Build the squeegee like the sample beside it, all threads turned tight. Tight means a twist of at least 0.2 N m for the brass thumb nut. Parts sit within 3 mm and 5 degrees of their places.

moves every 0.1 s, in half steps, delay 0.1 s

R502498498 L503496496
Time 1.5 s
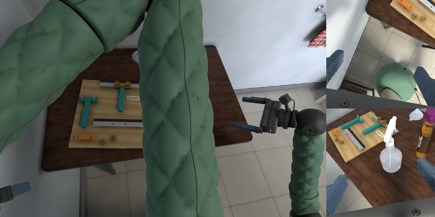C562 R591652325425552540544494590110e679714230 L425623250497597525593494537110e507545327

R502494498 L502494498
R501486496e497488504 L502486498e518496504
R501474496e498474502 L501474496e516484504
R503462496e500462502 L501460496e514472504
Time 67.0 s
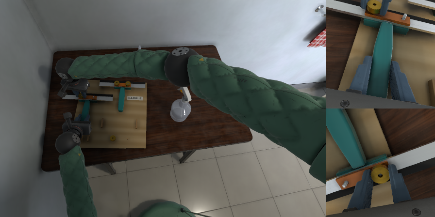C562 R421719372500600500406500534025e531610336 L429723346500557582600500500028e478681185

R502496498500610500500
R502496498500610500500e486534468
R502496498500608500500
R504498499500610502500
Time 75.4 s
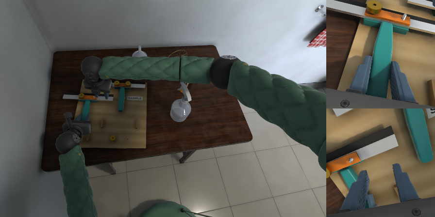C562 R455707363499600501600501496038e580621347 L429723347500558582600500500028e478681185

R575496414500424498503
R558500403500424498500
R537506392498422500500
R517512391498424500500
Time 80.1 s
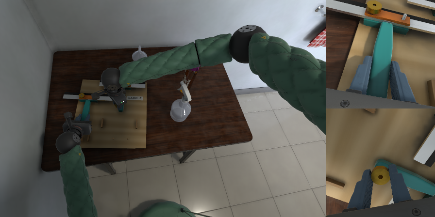C562 R467710361500600499424500565026e580598359 L429723347500558582600500500028e478681185

R435480558502404500500
R425490544502404500500
R419498531502408500500
R411508516500406500500
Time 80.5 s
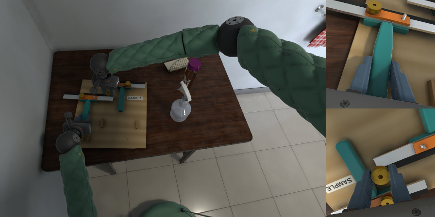C562 R453708373500600500400500500026e562596357 L429723347500558582600500500028e478681185

R411514504500414500500
R428514496502434500500
R454510494502456500500
R482502496502478502500
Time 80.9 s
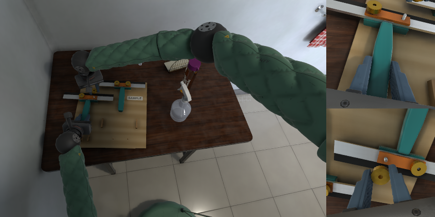C562 R436711374501600500415500447026e546598349 L429723347500557582600500499028e478681185

R498498498
hold
R502496498
hold
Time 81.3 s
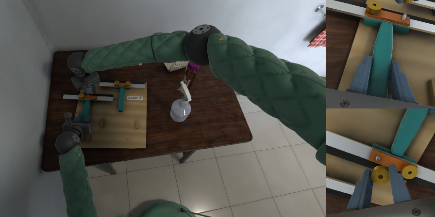C562 R434712374500600500418500442026e545598349 L429723347500558582600500500028e478681185

hold
R505502493
R514510486
R516514484
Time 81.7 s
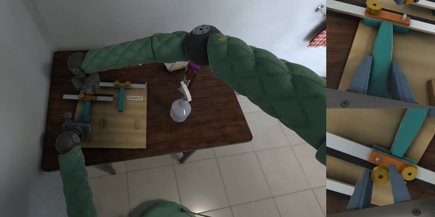C562 R435713373500600500418500443026e546599349 L429723347500557582600500499028e478681184

R512514490
R505508495
R502502498500500498500
hold
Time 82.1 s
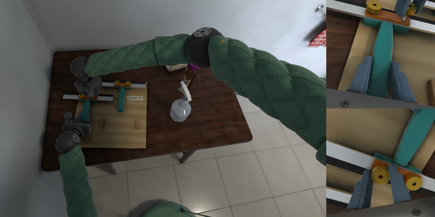C562 R436716372500600500418500443026e546600349 L429723347500558582600500500028e478681185

hold
hold
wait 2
R504494499
hold
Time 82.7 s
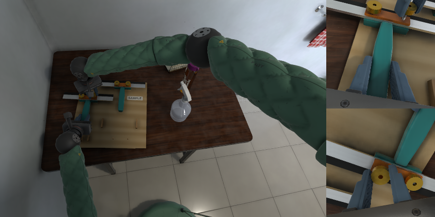C562 R437716372500600500418500443026e546600349 L429723347500558582600500500028e478681185

hold
hold
R500502498
R500508498
R500512498
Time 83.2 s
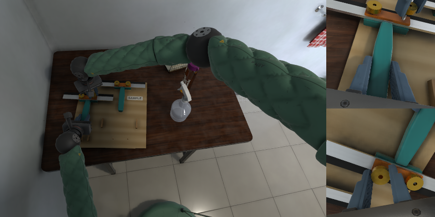C562 R436716372500600500418500443026e546601348 L429723347500558582600500500028e478681185

R502510498500506502500
R503506496500544502500
R502500498500586500500
R502498498500608500500
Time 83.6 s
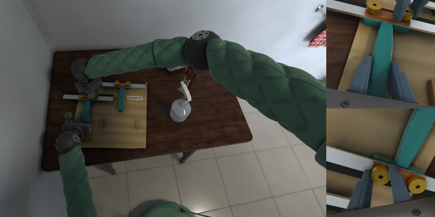C562 R436719372500600500408500462026e546603348 L429723347500557582600500500028e478681185

R502498498500612500500
R500498498500612500500e497542477
R500498498500608500500e507574463
R504498499500610500500
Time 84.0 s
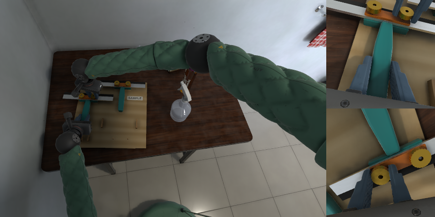C562 R436719372500600500409500542026e549610345 L429723347500558582600500500028e478681185

R504498499500610500500e496540473
R502498498500610500500
R502498498500612500500
R502498498500614500500
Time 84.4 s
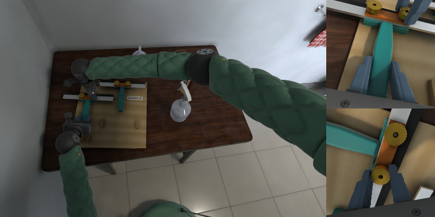C562 R436719372500600500468500595026e551616342 L429723347500558582600500500028e478681185

R502498498502614500500
R500498498502614500500
R502498498500614500500
R502498498500614500500
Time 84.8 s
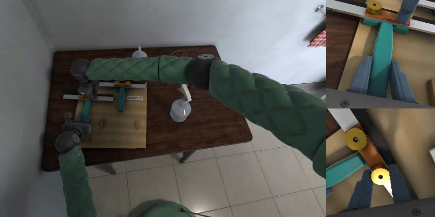C562 R436719372500600500551500586026e552620340 L429723347500557582600500499028e478681185

R502498498500614500500
R501498496500616500500e484528471
R501498496500616500500
R501498496500616500500
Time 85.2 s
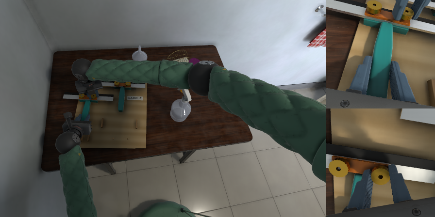C562 R436719372500600500598500519026e553625336 L429723347500558582600500499028e478681185

R502498498500616500500
R502498498500616500500
R500498498500614500500
R500498498500614500500
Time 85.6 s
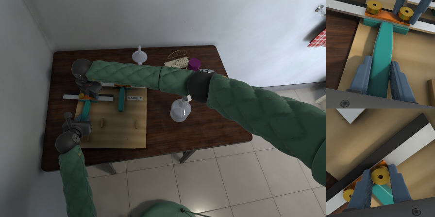C562 R437719372500600500579500438026e553630333 L429723347500558582600500499028e478681185

R501498496500590500500
R503496496500546500500
hold
R502496498500502500500
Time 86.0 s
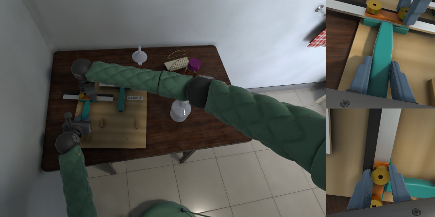C562 R437719372500600500538500407026e553633330 L429723346500558582600500499028e477681184

hold
hold
R500498498500500500510
R500498498500500500508
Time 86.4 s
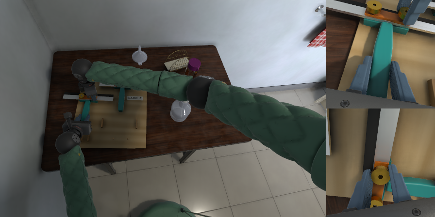C562 R437719372500600500537500407026e553632330 L429723347500558582600500499028e478681185

hold
R502496498
R502496498502474500500
R502496498500428500500
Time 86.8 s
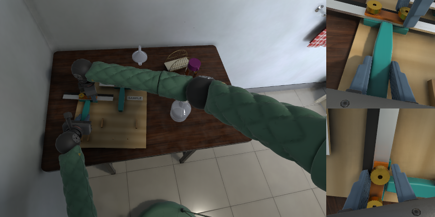C562 R436719372500600500539500408034e553632331 L429723347500558582600500500028e478681185

R502494500500396500500
R502494500500388502500
R502496498500384502500
R502496498500384500500
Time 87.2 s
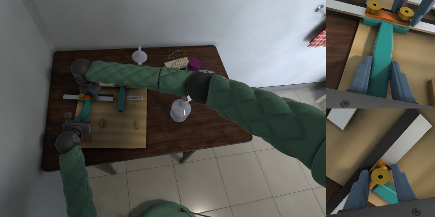C562 R437719372500600500591500458034e553627335 L429723347500558582600500500028e478681185

R500494498500382500500
R502496498500382500500
R502496500500386500500e479486503
R502496498500384500500
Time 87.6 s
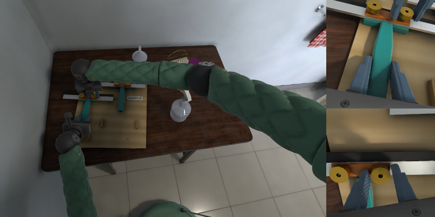C562 R436719372500600500591500542034e552622338 L429723347500558582600500500028e478681185

R502496498500384500500
R502494500500386502500
R502496498498386502500
R500496498500386500500
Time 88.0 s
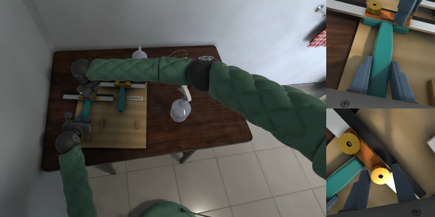C562 R437719372500600500528500596034e552618341 L429723347500558582600500500028e478681185

R500496498500388500500
R500496498500388500500e473478502
R502496500500392500500
R502496498500392500500
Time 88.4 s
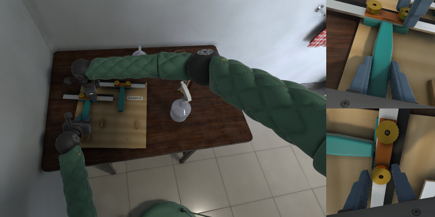C562 R436719372500600500448500585034e550613344 L429723347500558582600500500028e478681185

R502496498500390500500
R502496498500390500500
R503496496500388500500
R500494498500392500500
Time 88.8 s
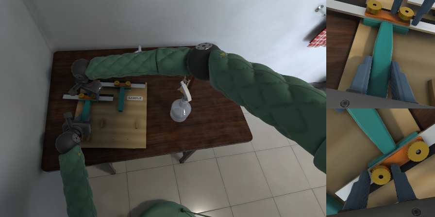C562 R437719372500600500402500520034e549610345 L429723347500558582600500500028e478681185

R502496500500392500500
R502496498500394500466
R502496498500430500500
hold
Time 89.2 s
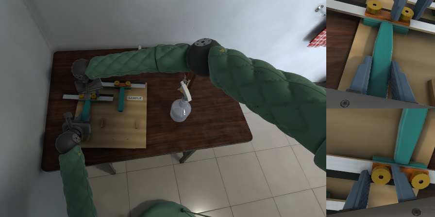C562 R437719372500600500415500447026e548607346 L429723347500558582600500500028e478681185

hold
R502496498500506500500
R502496498500540500500e489526480
R502496498500582500500
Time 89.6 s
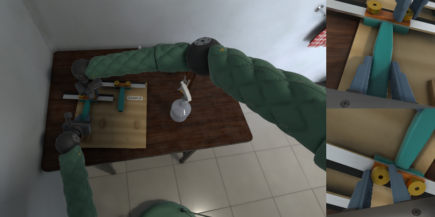C562 R436719372500600500416500446025e549608346 L429723347500558582600500500028e478681185

R502496498500606500500
R502496498500610500500
R500496498500608500500
R500496498500610500500
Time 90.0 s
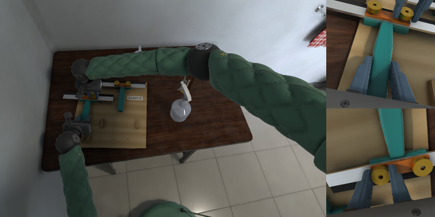C562 R436719372500600500402500520025e549612344 L429723347500558582600500500028e478681185

R502496498500610502500
R502496498500610502500
R502496498500608500500e489526478
R502496498500612500500
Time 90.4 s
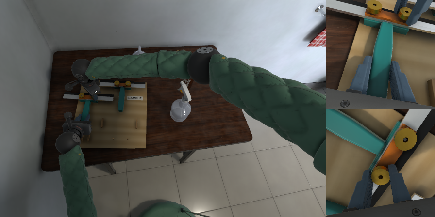C562 R436719372500600500448500585025e551616342 L429723347500558582600500499028e478681185

R502496498500614500500
R502496498500614500500
R500496498502616500500
R502496498502616500500
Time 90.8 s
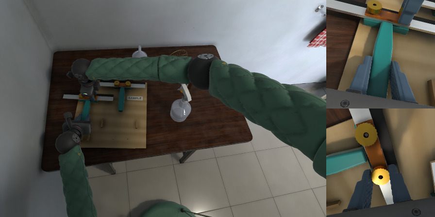C562 R436719372500600500528500596025e552620340 L429723347500558582600500499028e478681185

R502496498500616500500
R502496498500618500500
R500496498500616500500
R501496496500618500500
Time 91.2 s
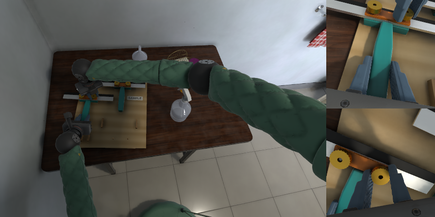C562 R436719372500600500591500541025e553624337 L429723347500558582600500499028e478681185

R503496496500614500500e484528471
R501496496500616500500
R500496498500614500500
R500496498500616500500
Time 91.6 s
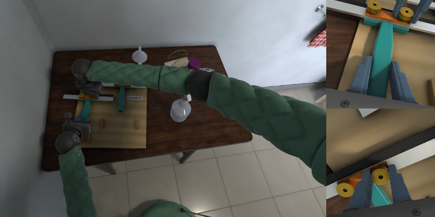C562 R436719372500600500591500458025e553630333 L429723346500558582600500500028e478681185

R503498496500616500500
R503496496500596500500
R500496498500548500500
R500496498
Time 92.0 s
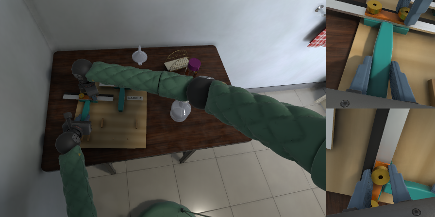C562 R437719372500600500539500408025e553633330 L429723346500558582600500500028e478681185

hold
R502496498500500500500
R502496498500500500510
R502496498500500500509
hold
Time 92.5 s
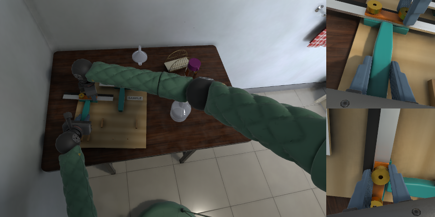C562 R437719372500600500538500407029e553633330 L429723347500558582600500500028e478681185

hold
R500496498500478500500
R500496498500434500500
R502496498500400500500
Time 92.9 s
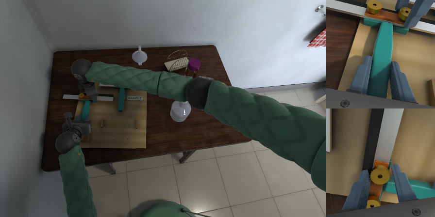C562 R436719372500600500556500417034e552632331 L429723347500558582600500500028e478681185

R504496499500386500500
R502496500500384502500
R502496500500384502500
R502494500500386500500
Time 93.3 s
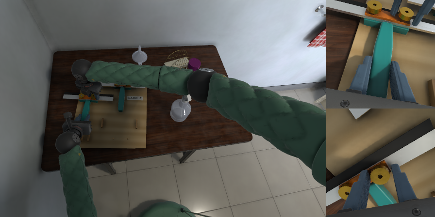C562 R436719372500600500599500489034e553626335 L429723347500558582600500500028e478681185

R502496498500386500500
R500496498500384500500
R502496498500384500500
R502496498500386500500
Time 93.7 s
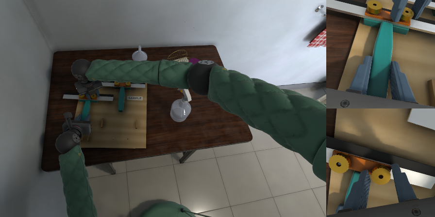C562 R436719372500600500574500567034e552621339 L429723347500558582600500500028e478681185

R502494498500386502500e481488503
R502496498500386500500
R502496498500384500500
R500494498500384500500
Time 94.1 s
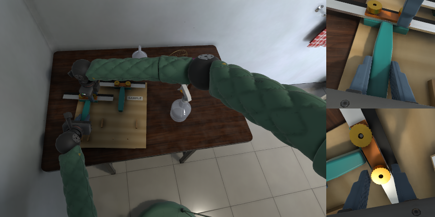C562 R436719372500600500498500600034e551617342 L429723347500558582600500500028e478681185

R502496498500386500500
R502496498498388500500
R502496500498392500500
R500496498500390500500
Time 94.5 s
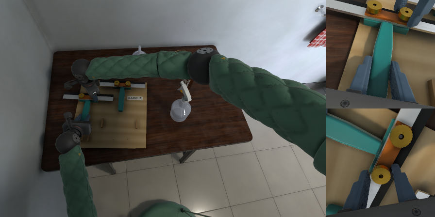C562 R437719372500600500425500566034e550613344 L429723347500558582600500500028e478681185

R500496498500388500500
R502496498500390500500
R502496498500390500500
R502496498500390500500
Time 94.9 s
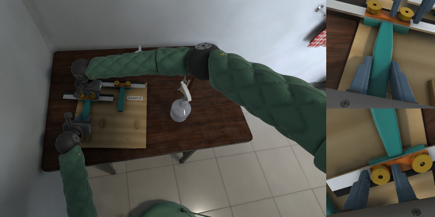C562 R436719372500600500400500490034e549610345 L429723347500558582600500500028e478681185

R502494498500394500466
R502496498500430500500
R502496498500474500500
hold
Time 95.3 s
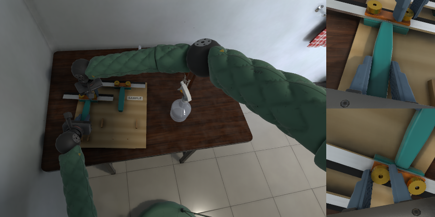C562 R436719372500600500418500442026e548608346 L429723347500558582600500500028e478681185

R502498498500506500500
R502498498500542500500e488522482
R502498498500584500500
R502498498500606500500
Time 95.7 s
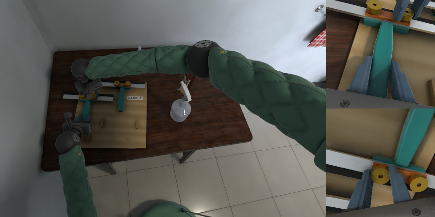C562 R436719372500600500405500469026e549610345 L429723347500558582600500500028e478681185

R502498498500610500500
R500498498500610502500
R500498498500610502500
R502498498500610500500
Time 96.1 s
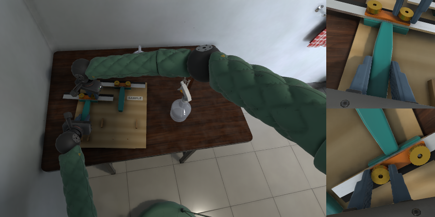C562 R436719372500600500413500549026e550613344 L429723347500558582600500500028e478681185

R502498498500608500500
R502498498500610500500e489526478
R502498498500612500500
R502498498502612500500
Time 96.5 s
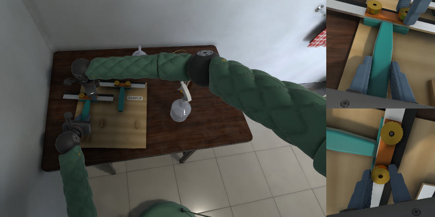C562 R436719372500600499475501597026e551617342 L429723347500558582600500499028e478681185

R500498498502616500500
R500498498500618500500
R502498498500614500500
R502498498500616500500
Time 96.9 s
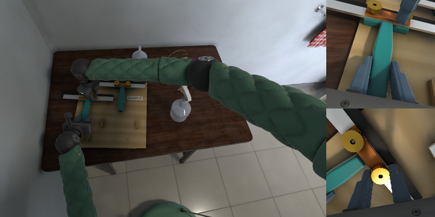C562 R436719372500600499558500581026e552621339 L429723347500558582600500500028e478681185

R503498496502614500500
R501498496502614500500e486528474
R500498498500614500500
R502498498500616500500
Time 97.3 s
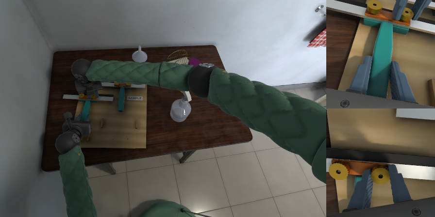C562 R436719372500600500599500510026e553626336 L429723347500558582600500500028e478681185

R502498498500616500500
R501498496500616500500
R501498496500614500500
R501498496500616500500
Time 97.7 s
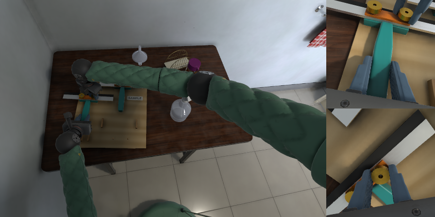C562 R437719372500600500573500432026e553631332 L429723347500558582600500500028e478681185

R500498498500594502500
R500498498500550502500
hold
hold
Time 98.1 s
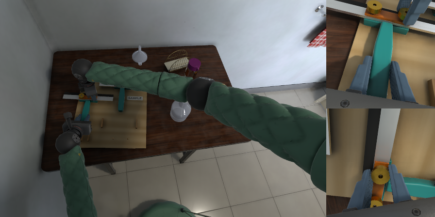C562 R436719372500600500538500407026e553634330 L429723347500558582600500500028e478681185

R502498498500500500510
R502498498500500500508
hold
R500496498
R500494498500494500500
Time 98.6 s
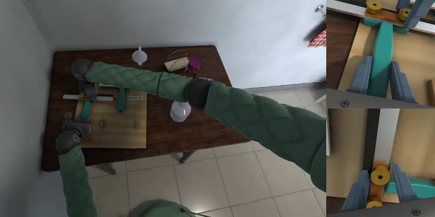C562 R437719372500600500537500407034e553634330 L429723347500558582600500500028e478681185

R500496498500456500500
R502496498502414500500
R502496498500390502500
R502494500500384502500
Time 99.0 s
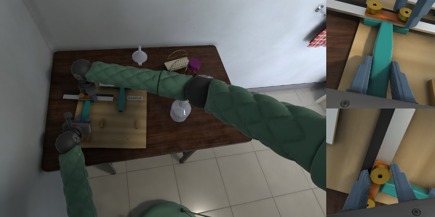C562 R436719371500600500572500431034e553630333 L429723347500558582600500500028e478681185

R502494500500384500500e481478507
R502496498500382500500
R500496498500384500500
R502496498500386500500
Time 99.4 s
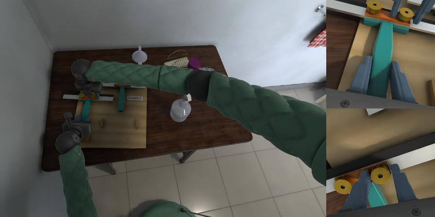C562 R436719372500600500600500509034e552625336 L429723347500558582600500500028e478681185

R502496498500384500500
R502496498500384502500
R502496498500386500500
R502494500500386500500
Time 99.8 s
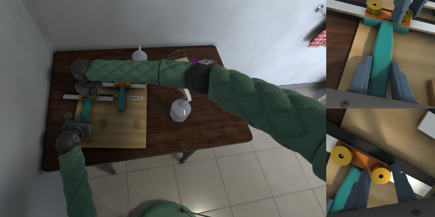C562 R437719372500600500558500582034e552620340 L429723347500558582600500500028e478681185

R502496498500386500500
R502496498500386500500
R500496498500386500500
R502496498500390500500
